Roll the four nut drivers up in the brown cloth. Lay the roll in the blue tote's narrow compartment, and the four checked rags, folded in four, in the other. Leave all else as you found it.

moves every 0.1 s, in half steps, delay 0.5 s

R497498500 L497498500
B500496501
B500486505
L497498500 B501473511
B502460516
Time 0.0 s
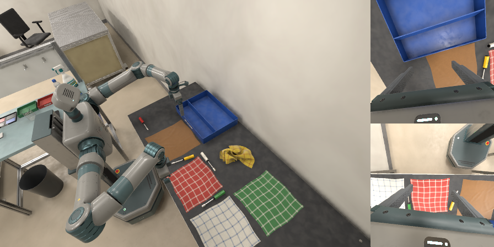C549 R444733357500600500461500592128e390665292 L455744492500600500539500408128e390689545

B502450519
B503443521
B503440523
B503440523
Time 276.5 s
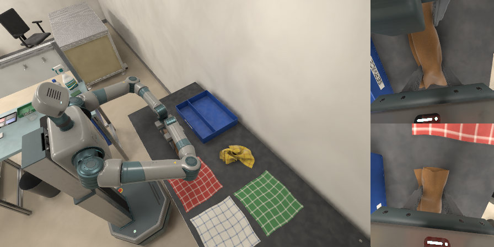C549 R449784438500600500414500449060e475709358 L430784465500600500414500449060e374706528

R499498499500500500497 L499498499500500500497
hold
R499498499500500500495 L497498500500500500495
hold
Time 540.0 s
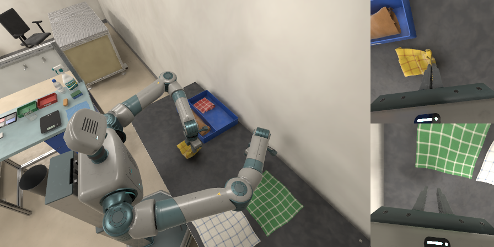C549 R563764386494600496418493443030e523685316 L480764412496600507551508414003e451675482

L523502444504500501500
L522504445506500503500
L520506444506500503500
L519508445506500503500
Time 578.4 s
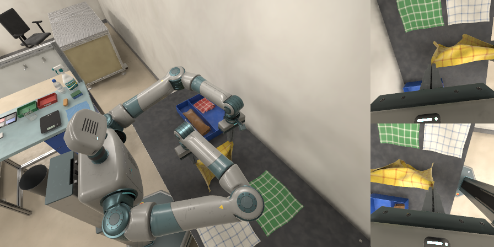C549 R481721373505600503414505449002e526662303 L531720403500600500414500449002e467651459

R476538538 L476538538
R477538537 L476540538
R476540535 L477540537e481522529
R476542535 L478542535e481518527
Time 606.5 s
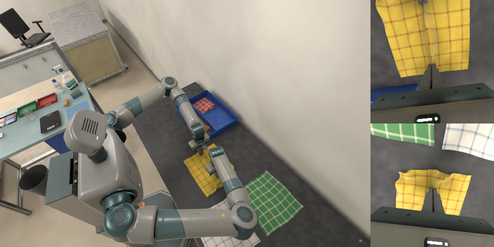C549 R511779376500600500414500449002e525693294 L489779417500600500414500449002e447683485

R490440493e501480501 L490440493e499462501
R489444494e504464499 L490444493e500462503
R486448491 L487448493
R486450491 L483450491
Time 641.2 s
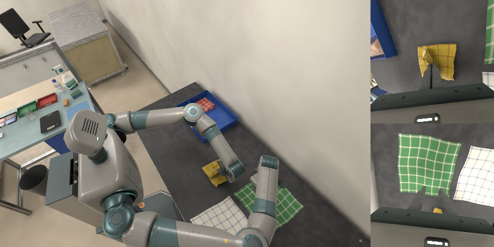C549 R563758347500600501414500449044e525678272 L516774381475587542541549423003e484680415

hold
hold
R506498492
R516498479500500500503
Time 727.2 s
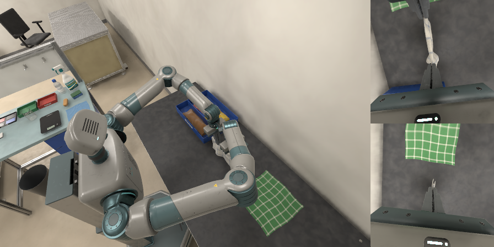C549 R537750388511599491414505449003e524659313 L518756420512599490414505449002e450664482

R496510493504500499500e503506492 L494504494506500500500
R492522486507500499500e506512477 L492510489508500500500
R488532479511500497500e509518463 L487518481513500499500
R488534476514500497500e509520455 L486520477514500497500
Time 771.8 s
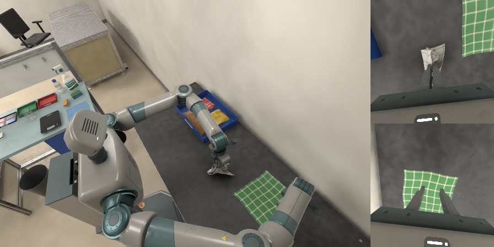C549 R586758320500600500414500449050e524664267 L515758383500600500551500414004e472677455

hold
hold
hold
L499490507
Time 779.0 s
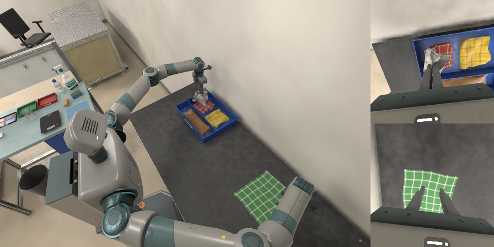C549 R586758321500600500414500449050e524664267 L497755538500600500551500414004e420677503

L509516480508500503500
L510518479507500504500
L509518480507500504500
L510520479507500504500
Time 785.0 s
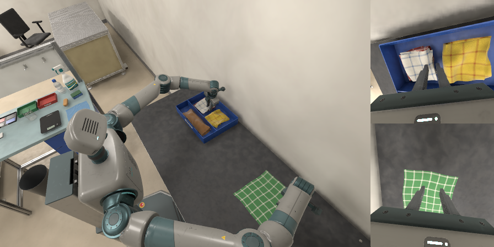C549 R586758321500600500414500449050e524664267 L511774516488597520550523416025e436684494

L504440487486500491500e489476508
L503434489487500493500e490474507
L502442490489500494500e496480504
L500456494e500482500
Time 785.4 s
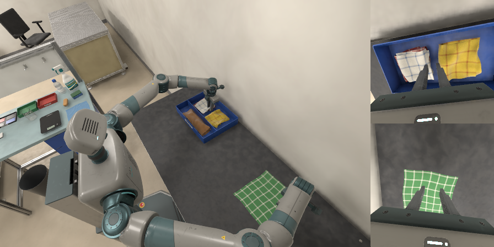C549 R586758321500600500414500449050e524664267 L512772513494599511551512415028e433684495

L499474496e506492497
L500488497499500499500
hold
L499496499
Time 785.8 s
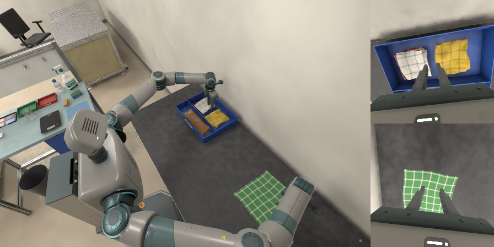C549 R586758321500600500414500449050e524665267 L513762511499600503551503414028e430679498

hold
hold
R496498501 B500499500
R494498506 B501496500
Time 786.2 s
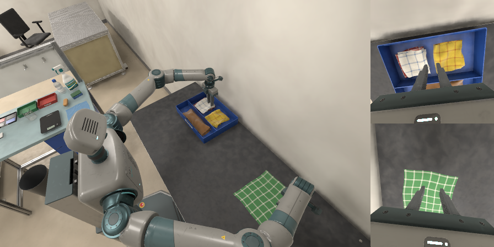C549 R586758321500600500414500449050e524665267 L513758511500600500551500414028e429678498

R491498511 B501494500
R490500515 B501491500
R486500520 B501489500
R484498524 B502487500
R483498525 B502486500
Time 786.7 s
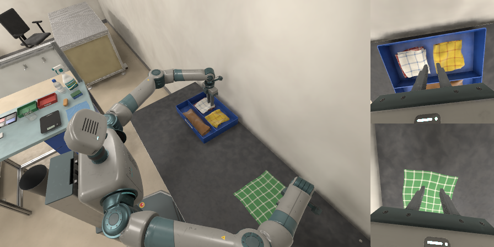C549 R586758321500600500414500449050e524665267 L513758511500600500551500414028e429678498

R481498529 B502485500
R478498532e507496527 B502484500
R480498534 B503484500
R481498532 B503485500
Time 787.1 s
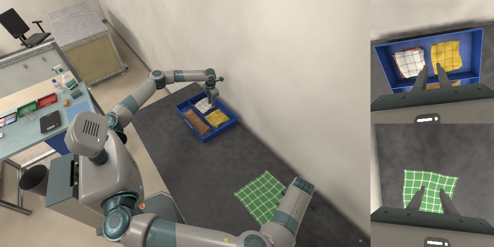C549 R586758320500600500414500449050e526664264 L515758507500600500551500414028e431678494

R481498529 B502486500
R480498528 B502486499
R481496527 B502487500
R486498520 B502490500
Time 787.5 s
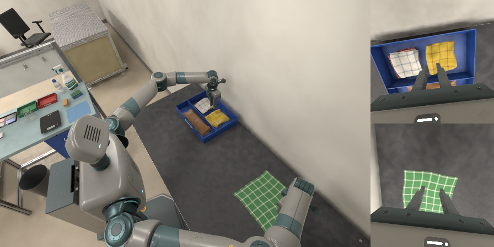C549 R586758320500600500414500449050e530663261 L518758502500600500551500414028e434678488

R488500517 B501492500
R490498513 B501495500
hold
hold
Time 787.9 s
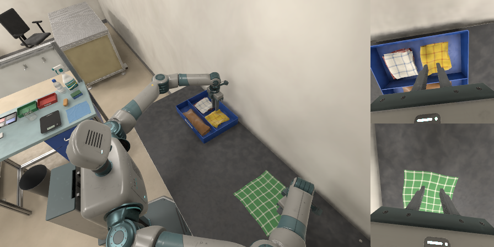C549 R586758320500600500414500449050e533663258 L522758496500600500551500414028e437678483

hold
R497498500
hold
hold
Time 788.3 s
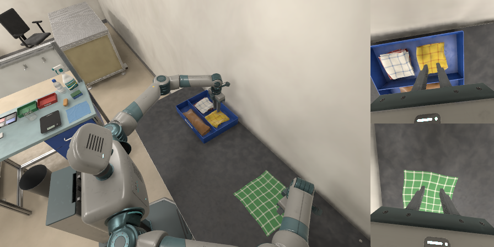C549 R586758320500600500414500449050e534663258 L523758494500600500551500414028e438678481

R500498497 L503494486500508500503
R501498496 L509492469500516500505
R504500496 L518488446500528500500
R506500494 L522486428500536500500
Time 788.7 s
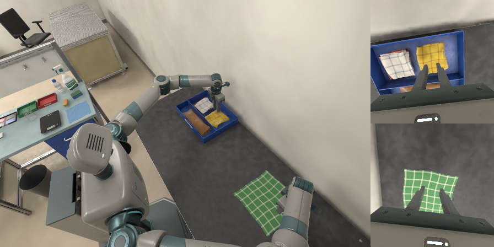C549 R586758321500600500414500449050e534663258 L523758494500600500551500414028e438678481

R506502494 L528484417500542500500
R507500493 L528486411500544500505
R506502494500498500500 L529488407500544500500e546492472
R506502494 L529490404500544500503
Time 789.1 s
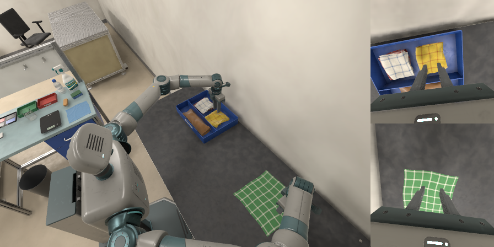C549 R586758321500600500414500449050e534663258 L524757491500600500546500411033e439677481

R504502496 L531490400500546500500
R504502496 L531492394500546500500
R504504496 L532494390500544500500
R503504497 L534496386500544500504
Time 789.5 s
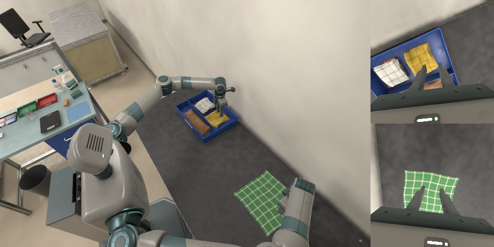C549 R588759320500600500414500449050e535664258 L530755476500600500520500402038e444677478

R500504497 L534498383500544500500e561500448
R499504499 L534498380500544500500
L533500379500544500500
R497504500 L531502377500542500500
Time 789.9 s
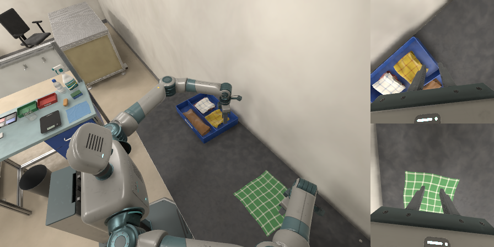C549 R589759320500600500415500448050e535664259 L535754461500600500496500400041e452676473

L530506379499542501500
R497504500 L528510380499542501503e559508429
R497502500 L528512380500544500500
R497504500 L527512379499542499500
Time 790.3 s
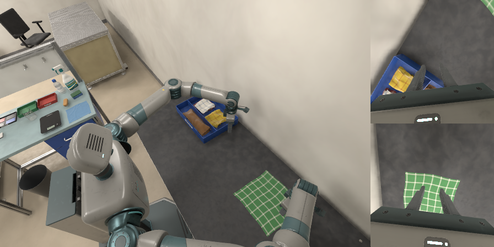C549 R589760319500600500414500448050e535665259 L542754438500600501467501406045e461676465

R497506500 L527516379499540499500
R497506500 L528516380499538499500
R497506500 L528520380500536500500e551516406
R497506500 L528522380501532499500e552516399
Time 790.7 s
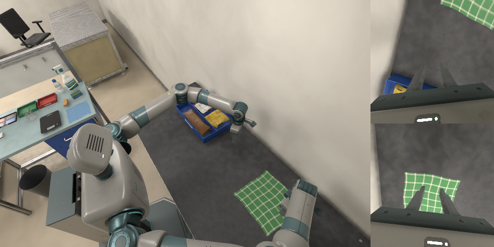C549 R589761319500600500414500448050e535665259 L547755420499600500447500415048e471677453

R497508500 L528524380501526499500e545520394
R497510500 L530524384500522497500e542524394
R499512501 L527524396499516499500e537526394
R496518501 L525526408499512499500e529522401
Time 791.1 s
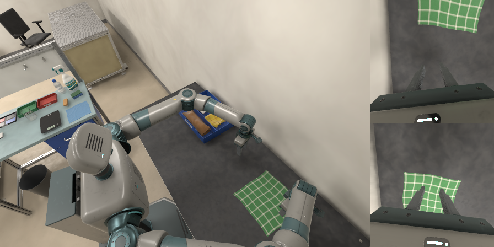C549 R589763319500600500414500448050e535666259 L554759397499600500426499432048e481680439

R499518501 L524524418499508499500
R496524501 L521530427499506499500
R497534500 L519540437500504497500
R496542501 L518548446501504499500
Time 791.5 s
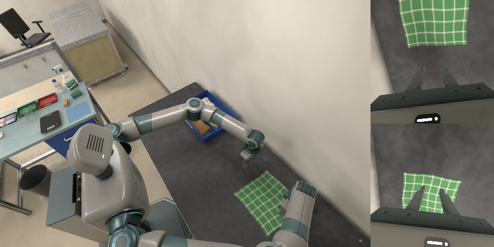C549 R589765319500600500414500448050e535668260 L559764377499600500417500444048e488683422

R496548501e503532520 L510552465
R497548503e501528521 L503550483
R499538501e500524517 L497540497
R496530501 L496530501
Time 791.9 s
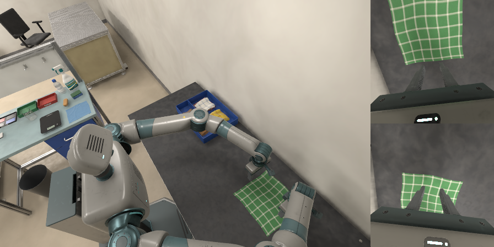C549 R589769319500600500414500448050e535671260 L563768365499600500415499447048e492687407

L497514503
R497504500 L496506501499500499500
hold
L496498501
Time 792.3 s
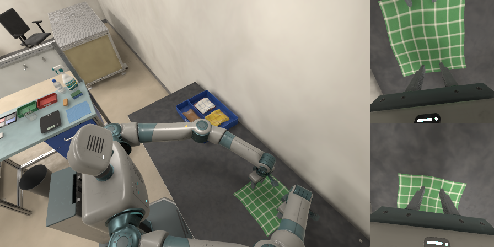C549 R589777319500600500414500448050e536675263 L566777358499600501414500448048e492692398

hold
hold
hold
R496498501 L494496503
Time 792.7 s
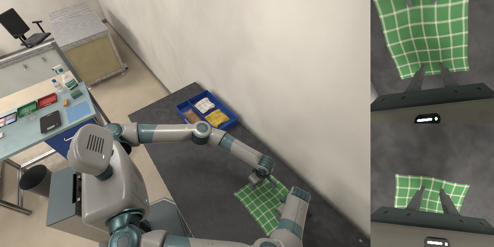C549 R589780319500600500414500448050e536676263 L565780359500600500414500448048e492694399

hold
L494496506
hold
hold
hold
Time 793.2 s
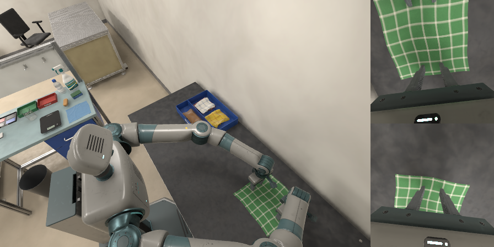C549 R589780319500600500414500448050e536676263 L566780359500600500415500448048e492694399

R497502500 L497502500
R499506501 L497508500
R499512501 L497512500
R497512503 L497514503
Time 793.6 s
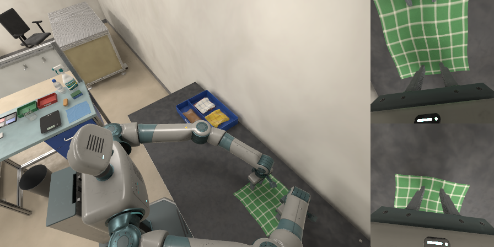C549 R589780319500600500414500448050e536676263 L565780359500600500415500448048e492694400

R497512503 L497512503
R497510503 L497512503
R499506501
hold
hold
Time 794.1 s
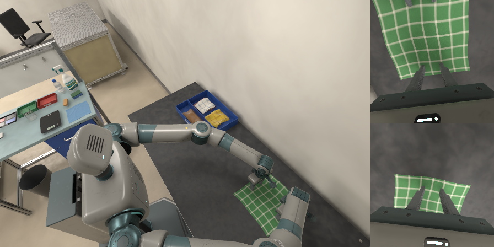C549 R589782319500600500414500448050e536678264 L565782359500600500415500448048e492695398

hold
R497498500 L496498501
R497500500 L496500501
R497502500 L496502501
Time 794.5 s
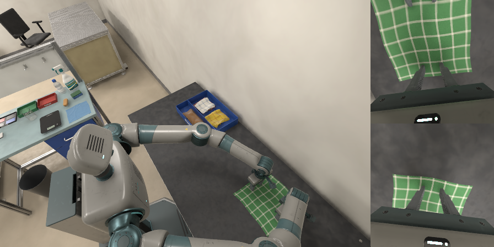C549 R589784320500600500414500448050e536679264 L566784359500600500414500448048e491696398

R496504501 L496504501
R496506501 L496504501
L496506501
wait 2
R497504500
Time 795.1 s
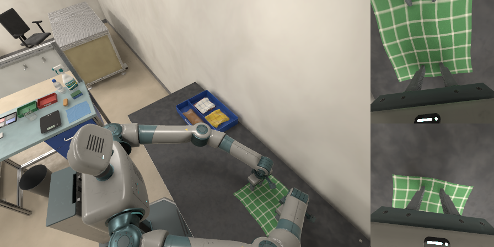C549 R590784319500600500414500448050e536680264 L566784359500600500415500448048e491697398

hold
R496504501500500500495 L496504501500500500496
hold
hold
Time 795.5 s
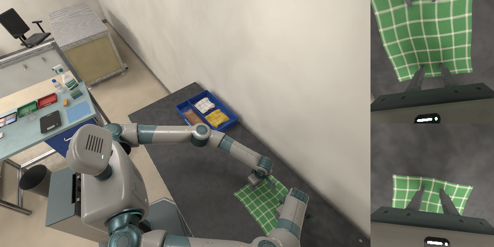C549 R590784319500600500414500448050e536680265 L566785359500600500415500448048e491697397

hold
R497504500500500500495 L496504501500500500494
hold
R497504500500500500494 L496502501500500500495
hold
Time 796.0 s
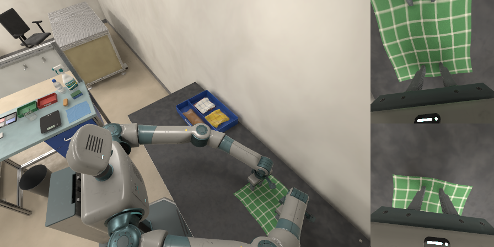C549 R589784319500600500414500448045e536680265 L566785359500600500415500448045e491697397

R497504500500500500494 L496504501500500500494
hold
R497502500500500500495 L496504501500500500495
hold
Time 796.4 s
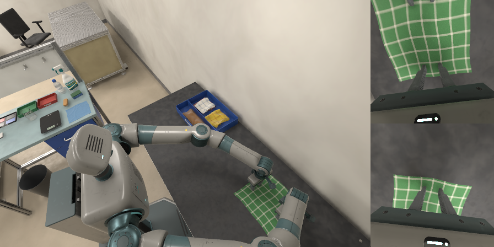C549 R589784319500600500415500448035e536680265 L566785359500600500415500448035e491697397

R497504500500500500494 L496504501500500500494
hold
R497504500500500500495 L496504501500500500495
hold
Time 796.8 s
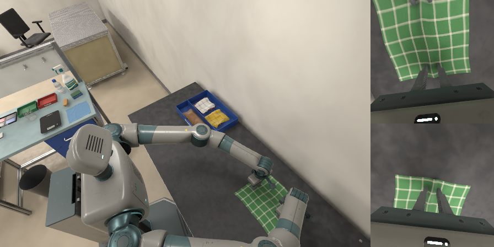C549 R589784320500600500415500448025e536680264 L565785359500600500415500448025e491697397

R497504500500500500495 L496504501500500500495
hold
R497504500500500500497 L496504501500500500497
hold
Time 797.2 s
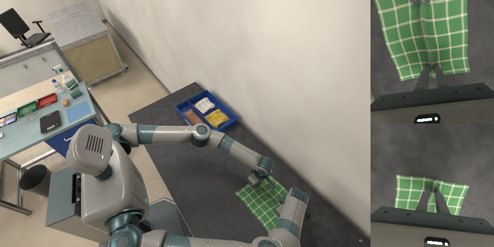C549 R589784320500600500415500448015e536680264 L565785359500600500415500448015e491697397

L496504501500500500497
hold
R497504500500500500495
hold
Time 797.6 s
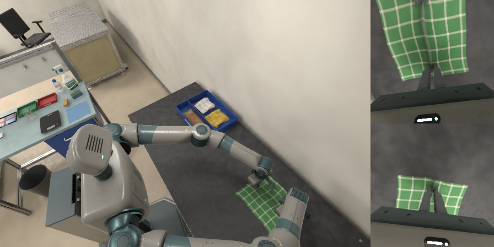C549 R589784320500600500415500448005e536680264 L565785359500600500415500448006e491697397

R497502500
hold
R497504500
hold
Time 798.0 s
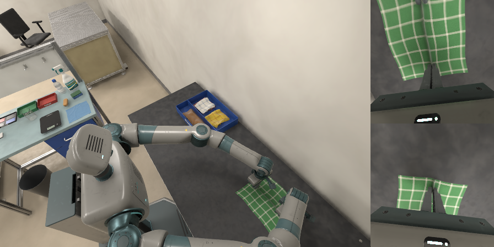C549 R589784320500600500415500448002e536680264 L566785359500600500415500448002e491697397

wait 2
R497498500 L496498501
R497492500 L496490501
R497482500 L496480501
R497472500 L496470501
R496464501 L496464501
R496460501 L494460500
R497454500 L496454501
R497448500 L496448501
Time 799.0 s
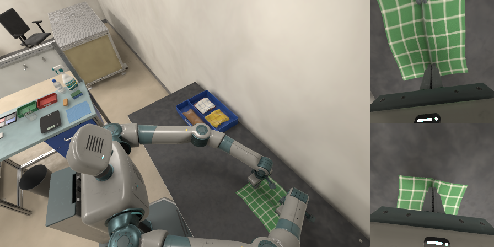C549 R589784319500600500415500448002e536679264 L566784359500600500415500448002e492696398

R497444500e500470500 L497444500e504486499
R497440500 L496442501e504468501
R497442500 L496442501e503462503
R496440501 L496442504
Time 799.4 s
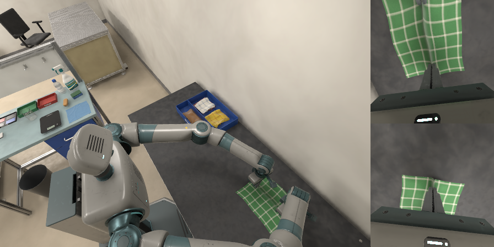C549 R589779320500600500415500448002e536676262 L565778359500600500415500448002e492693400

R496442501 L494442503
R494440503 L491442503
R490442504 L489442503
R483444505 L483444505
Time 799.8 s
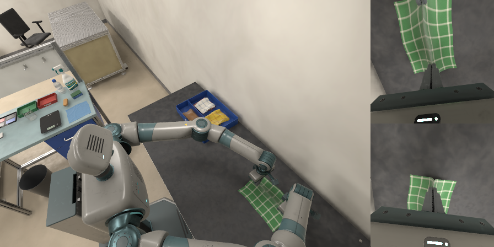C549 R589769319500600500415500448002e535669260 L565769359500600500414500448002e492687402

R473450510 L473448510
R462458512e496468496 L462458515
R445472521e497474497 L446472522
R432484527 L432486530
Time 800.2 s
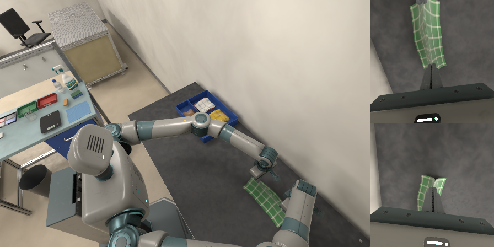C549 R589760320500600500415500448002e535664259 L565760359500600500414500448002e493681405

R420494533 L420494533
R419496534 L419496534
R419496534 L419496534
R419498532e500490508 L419498534e471496568
